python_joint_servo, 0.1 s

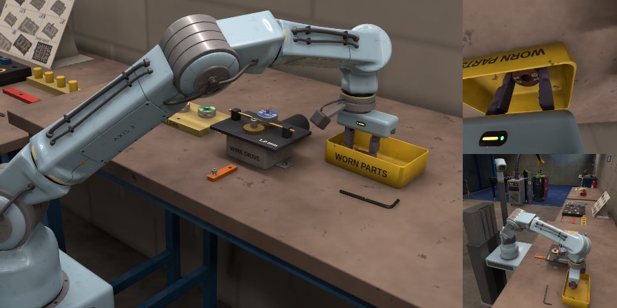R joints 52 47 41 64 -57 93 -42, 588 -331 26, 1 0 -100, 0 100 0, 39. Torso joints 458. Camera -308 -804 478, 68 59 -43, 66 -75 2
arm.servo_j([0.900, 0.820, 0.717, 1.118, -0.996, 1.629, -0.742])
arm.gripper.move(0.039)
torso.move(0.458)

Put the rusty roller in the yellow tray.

arm.servo_j([0.903, 0.825, 0.716, 1.133, -0.992, 1.606, -0.729])
arm.gripper.move(0.030)
